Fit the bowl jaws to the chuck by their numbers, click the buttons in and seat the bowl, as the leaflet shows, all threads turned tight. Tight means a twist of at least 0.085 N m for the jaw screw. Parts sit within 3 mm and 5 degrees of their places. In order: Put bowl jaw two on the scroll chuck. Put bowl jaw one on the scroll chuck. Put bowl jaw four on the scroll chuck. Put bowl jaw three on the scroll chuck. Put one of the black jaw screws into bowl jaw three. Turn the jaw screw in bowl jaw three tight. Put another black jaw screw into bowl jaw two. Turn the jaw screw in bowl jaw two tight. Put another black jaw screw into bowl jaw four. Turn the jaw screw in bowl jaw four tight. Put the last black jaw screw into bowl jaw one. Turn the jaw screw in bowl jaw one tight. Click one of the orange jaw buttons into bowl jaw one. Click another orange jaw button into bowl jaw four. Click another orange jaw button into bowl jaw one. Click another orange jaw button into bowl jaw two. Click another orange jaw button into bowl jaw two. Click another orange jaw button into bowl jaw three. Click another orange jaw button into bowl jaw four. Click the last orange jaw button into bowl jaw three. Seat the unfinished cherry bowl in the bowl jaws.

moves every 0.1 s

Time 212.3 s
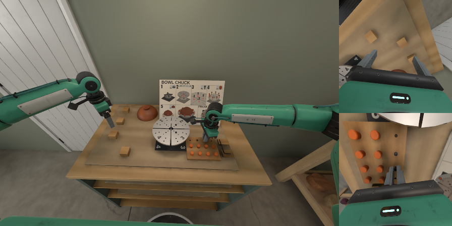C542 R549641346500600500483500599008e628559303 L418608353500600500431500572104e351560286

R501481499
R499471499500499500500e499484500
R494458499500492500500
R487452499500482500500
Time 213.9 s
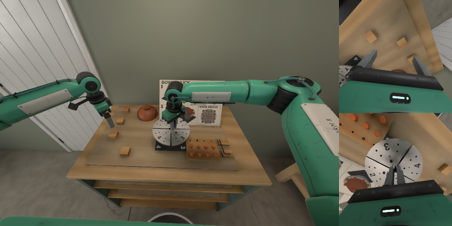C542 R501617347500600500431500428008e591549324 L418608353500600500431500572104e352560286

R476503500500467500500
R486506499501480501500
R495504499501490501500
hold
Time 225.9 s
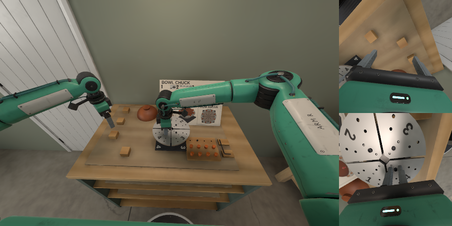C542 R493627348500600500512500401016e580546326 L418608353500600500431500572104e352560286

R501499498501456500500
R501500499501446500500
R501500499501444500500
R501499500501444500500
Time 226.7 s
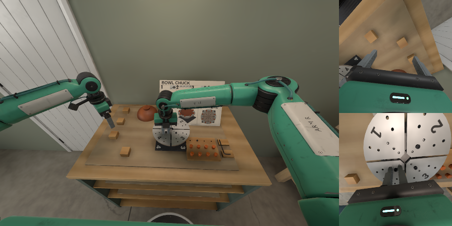C542 R493628347500600500598500518016e582550326 L418608353500600500431500572104e352560286

R501500499501445500500
R501499499501444500500
R501499499501443500500
R501500499500444500500
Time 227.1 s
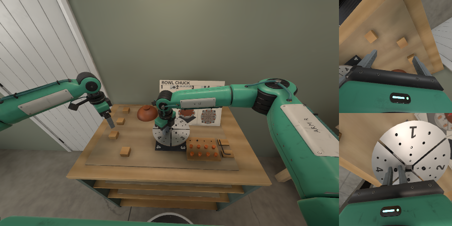C542 R493628347500600500553500585016e582552326 L418608353500600500431500572104e352560286

R501499499500444500500
R501499499501444500500e500501500
R501499499501444500500
R501499499500444500500
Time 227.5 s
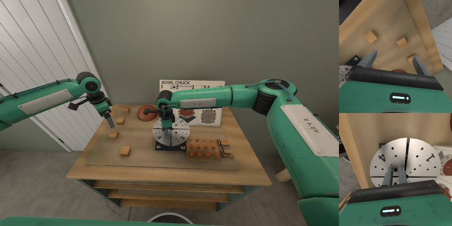C542 R493627347500600500483500599016e582553326 L418608353500600500431500572104e352560286

R501499499500444500500
R501499499501445500500
R501500499501444500500
R501500499500444500500
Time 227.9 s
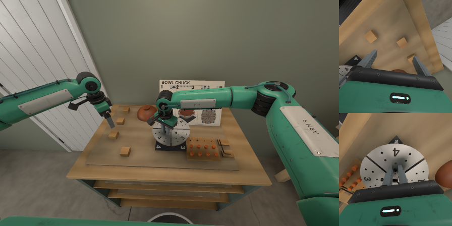C542 R493627347500600500410500544016e583555326 L418608353500600500431500572104e352560286

R501499499500444500500e500501500
R501499499501444500500
R501499499501444500500
R501499499501444500500
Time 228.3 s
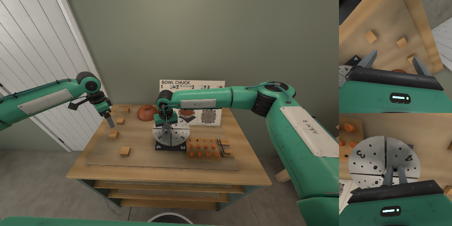C542 R493627347500600500407500463016e583555326 L418608353500600500431500572104e352560286

R501499499501444500500
R501499499501444499500
R501499499500447499500
R501500499500468500500
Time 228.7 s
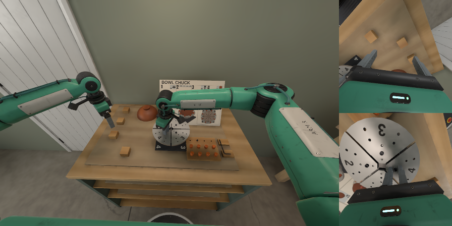C542 R493627347500600500453500411016e583556326 L418608353500600500431500572104e352560286

R501500499500488500500
hold
hold
R501499499500501500484
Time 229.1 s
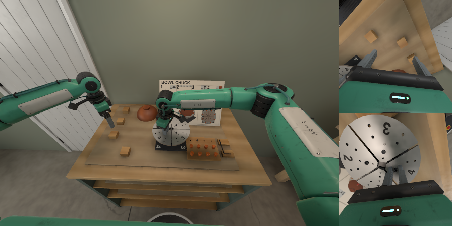C542 R493627348500600500463500407012e583557326 L418608353500600500431500572104e352560286

hold
hold
hold
R501499499500504500500
R501499499500523500500e499496500
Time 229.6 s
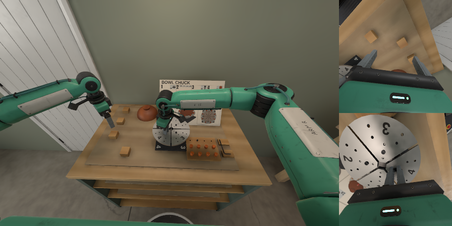C542 R493627347500600500461500408009e583557326 L418608353500600500431500572104e352560286

R501499499500544501500
R501499499500553500500
R501499499500556500500
R501499499500556501500
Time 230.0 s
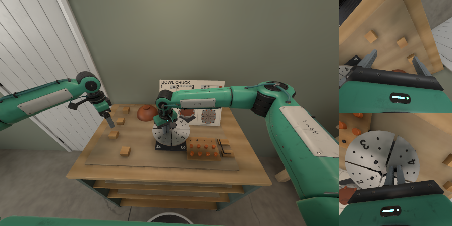C542 R493627348501600500409501458009e583555326 L418608353500600500431500572104e352560286

R501499499500556501500
R501499499500556501500e500499500
R501499498499556501500
R500499498499556501500
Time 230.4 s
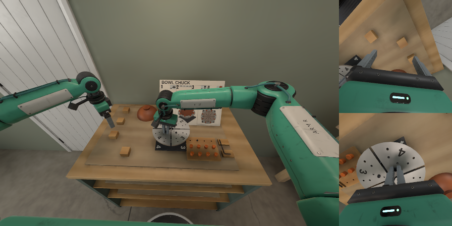C542 R493627348500600500408500538009e583555326 L418608353500600500431500572104e352560286

R500499499500556501500e499497500
R500499499500556501500
R500499499500556500500
R500499499500556501500
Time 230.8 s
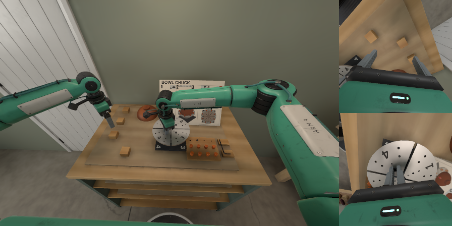C542 R493627348500600500458500591009e582553326 L418608353500600500431500572104e352560286

R500499499500556501500
R500499499500556501500e499497500
R500499499500556501500
R500499499500556501500
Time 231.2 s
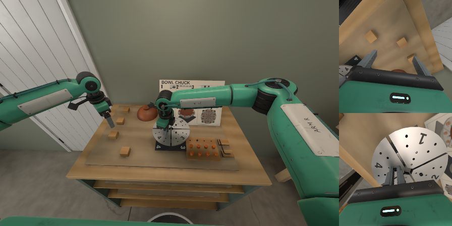C542 R493627347501600500548500588009e582552326 L418608353500600500431500572104e352560286

R500499499500556501500
R500499499500556501500e499497500
R500499499500556501500
R500499499499556501500
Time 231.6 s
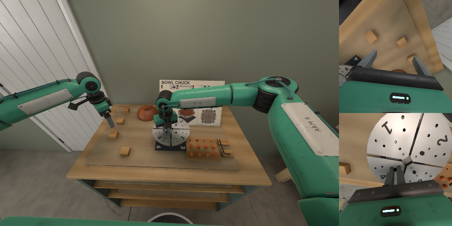C542 R493627347500600500597500523009e582551326 L418608353500600500431500572104e352560286

R500499499499556501500
R500499499500556501500e497495500
R500499499500557501500
R500499499500556501500
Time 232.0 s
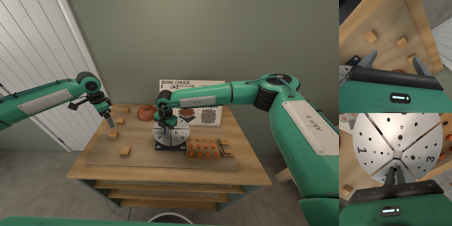C542 R493627347500600500582500443009e581548326 L418608353500600500431500572104e352560286

R500499499500556501500
R500499499499556501500
R500499499500553501510
R500499499500533501507
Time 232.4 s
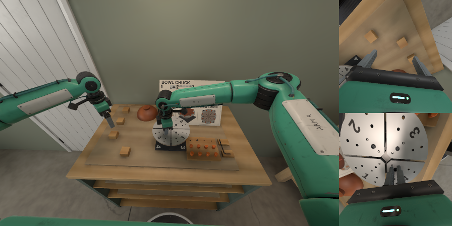C542 R493627347500600500515500401017e580547326 L418608353500600500431500572104e352560286

R501499499500512501500e499498500
hold
R502499499500496500500
R501500498500476500500
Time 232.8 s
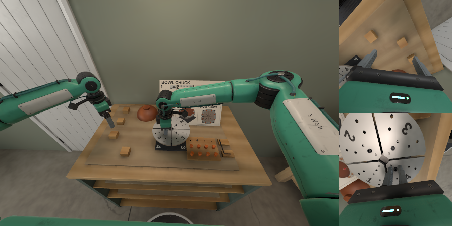C542 R493627348500600500507500400016e581546326 L418608353500600500431500572104e352560286

R501499499500456500500
R501499499501447500500
R501499499501445500500
R501499499501443500500
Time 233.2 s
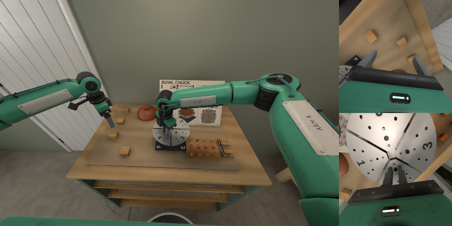C542 R493627347500600500571500430016e581549326 L418608353500600500431500572104e352560286

R501499499501444500500
R501500499501444500500e498504501
R501499499501443500500
R501499499501444500500
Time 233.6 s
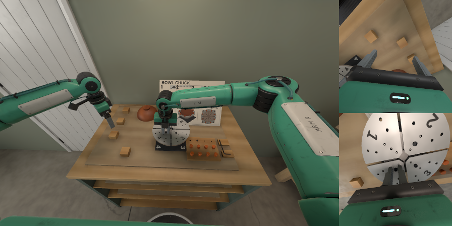C542 R493627347500600500600500506016e582551326 L418608353500600500431500572104e352560286

R501500499501444500500
R501499499501445500500
R501499499500444500500
R501500499500444499500
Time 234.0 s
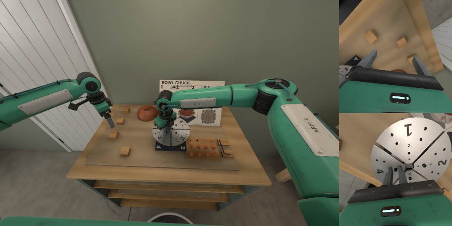C542 R493627347500600500563500578016e582553326 L418608353500600500431500572104e352560286

R501499499501444500500
R501499499501444500500e500501500
R501499499501444500500
R501499499500444500500
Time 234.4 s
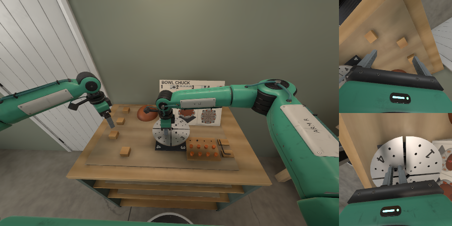C542 R493627347500600500484500599016e582553326 L418608353500600500431500572104e352560286

R501499499500444500500
R501500499501445500500
R501500499501444500500
R501499499500443500500
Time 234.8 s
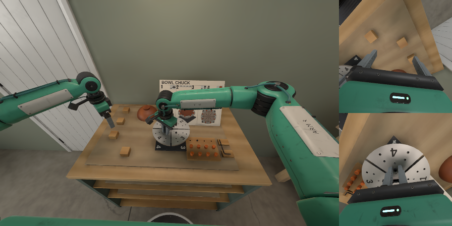C542 R493627347500600500416500555016e583555326 L418608353500600500431500572104e352560286

R501499499500444500500e500501500
R501499499501445500500
R501499499501444500500
R501500499501443500500
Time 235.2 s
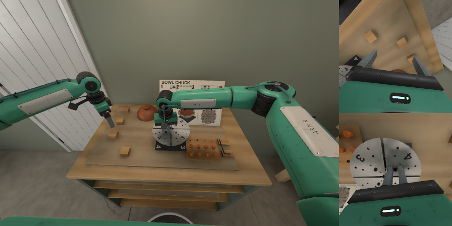C542 R493627347500600500403500475016e583555326 L418608353500600500431500572104e352560286

R501499499501444500500
R501499499500444499500
R501500499500448499500
R501500499501467500500
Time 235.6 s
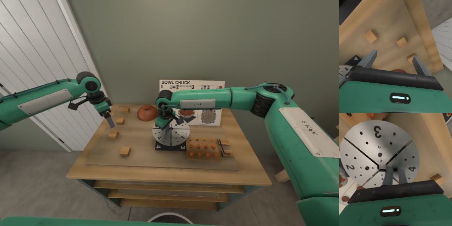C542 R493627347500600500453500412016e583557326 L418608353500600500431500572104e352560286

R501499499e500499500
R501499499500498500500e499497500
hold
hold
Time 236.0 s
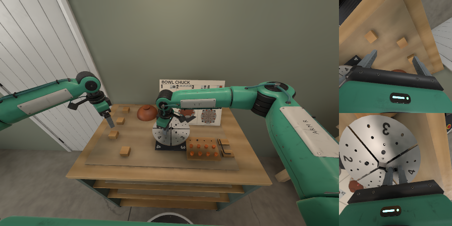C542 R493627347500600500462500407016e583555326 L418608353500600500431500572104e352560286

R501499499500500500484
hold
hold
hold
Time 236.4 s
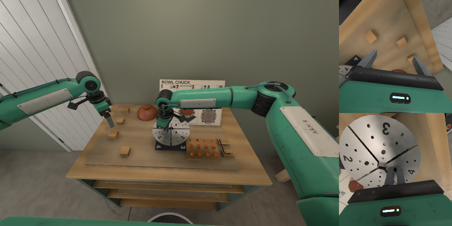C542 R493627347500600500462500407008e583555326 L418607353500600500431500572104e352560286

R501499499500504500500
R501499499500523500500
R501499499500544501500
R501499499500554501500
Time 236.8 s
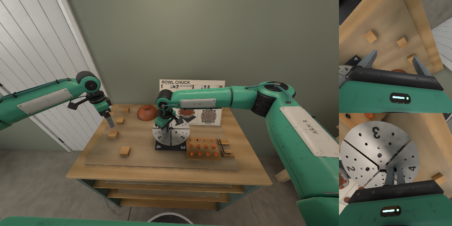C542 R493627347500600500434500425008e583555326 L418607353500600500431500572104e352560286

R501499499500556500500
R501499499499557500500
R501499499499556501500e499497500
R501499499500556501500
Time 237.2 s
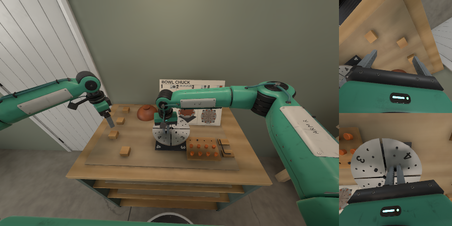C542 R493627347500600500400500499008e583554326 L418607353500600500431500572104e352560286

R501499499500556501500
R500499499500556501500
R500499499500555501500
R500499499500556501500
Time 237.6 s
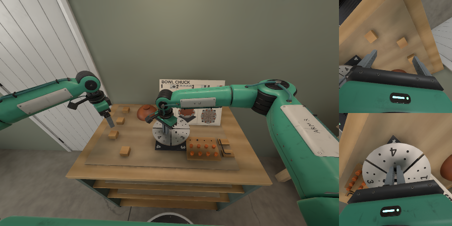C542 R493626348501600500432500573008e582553326 L418607353500600500431500572104e352560286

R500499499500556501500
R500499499500556501500e500497500
R500499499500557501500
R500499499500556501500
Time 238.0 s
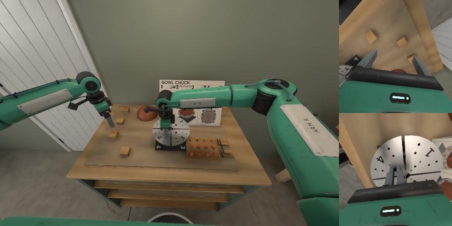C542 R493627347501600500509500600008e582553326 L418608353500600500431500572104e352560286

R500499499500556501500
R500499499500556501500
R500499499500556501500e498495500
R500499499500556501500
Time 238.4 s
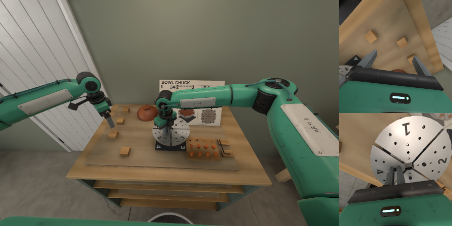C542 R493627347500600500580500560008e582551326 L418608353500600500431500572104e352560286

R500499499500556501500
R500499499500556501500
R500499499500556501500
R500499499500556501500
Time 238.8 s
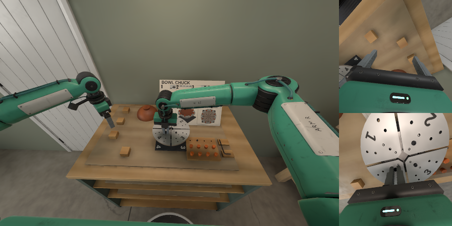C542 R493627347501600500598499481008e581550326 L418608353500600500431500572104e352560286

R500499499500556501500e498496500
R500499499500556501500
R500499499500556501500
R500499499500556501500
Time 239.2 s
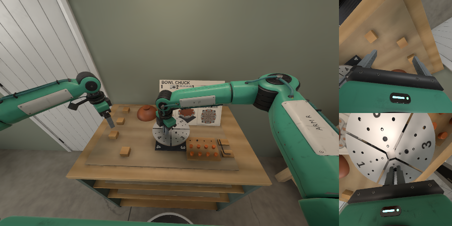C542 R493627347501600500552500415008e581548326 L418608353500600500431500572104e352560286

R500499499500552501510e497495500
R500499499500533501508
R501499499500508501500
R502500499500479500500
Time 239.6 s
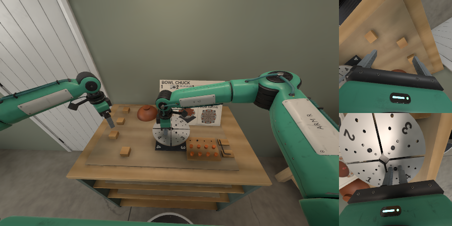C542 R493627348500600500506500400016e581547326 L418608353500600500431500572104e352560286

R502499499500456500500
R501499499501445500500
R501499499501444500500
R501499498501444500500
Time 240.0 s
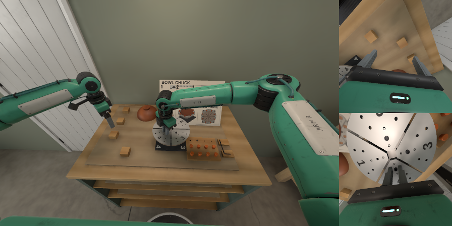C542 R493627347500600500571500430016e581549326 L418608353500600500431500572104e352560286

R501500499501443500500
R501500499501443500500
R501499499501444500500e500502500
R501499499501445500500
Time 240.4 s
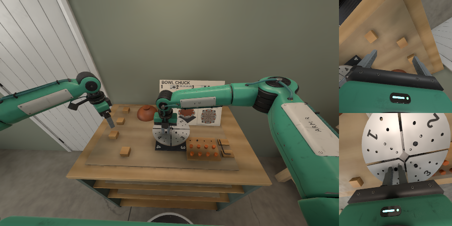C542 R493627347500600500600500507016e582550326 L418608353500600500431500572104e352560286

R501499500501444500500
R501499500500444500500
R501500499500444499500
R501500498501444500500
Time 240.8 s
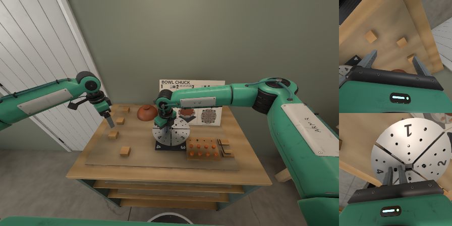C542 R493627348500600500562500579016e582552326 L418608353500600500431500572104e352560286

R501499498501444500500
R501499499501445500500e500500500
R501499499500444500500
R501499499500443500500
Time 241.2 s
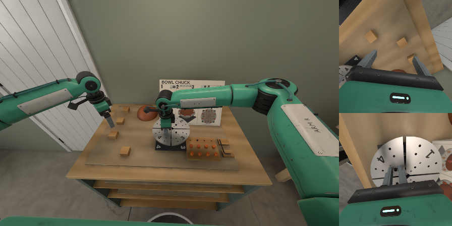C542 R493627347500600500483500599016e582553326 L418608353500600500431500572104e352560286

R501499499500444500500
R501499499501444500500
R501500499501445500500
R501500499501444500500
